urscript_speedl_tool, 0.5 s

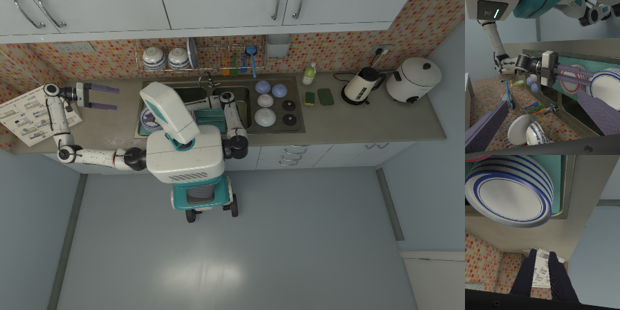R -554 1178 748, -83 54 14, -17 -1 -98, 23. L -629 952 721, 84 50 18, -49 86 -11, 128. Base. Camera 1350, -2 92 39, 100 2 0

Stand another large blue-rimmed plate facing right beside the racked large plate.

speedl(in_tool([0.085, 0.007, 0.059, -0.02, 0.05, -0.04]), a=5) # right
rq_move(210) # right
speedl(in_tool([0.000, 0.000, 0.000, 0.00, 0.00, 0.00]), a=5) # left
rq_move(0) # left
set_base([0.000, 0.000, 0.000])
